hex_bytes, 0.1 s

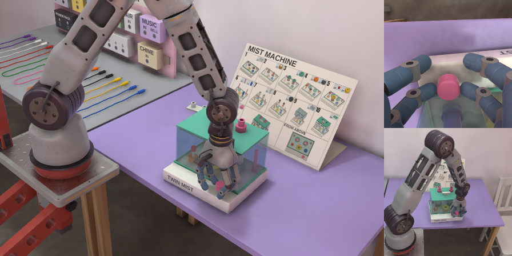R 88 803 989, -1 100 -1, -73 0 68, 34, tips 18 -25 146, 18 25 146, -18 21 145, -18 -21 145. Base. Camera 1634, 1 53 85, 100 -3 0

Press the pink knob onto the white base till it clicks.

7FF7FF7F8800800800DC780082D8008007C8800800800800800800800800800800
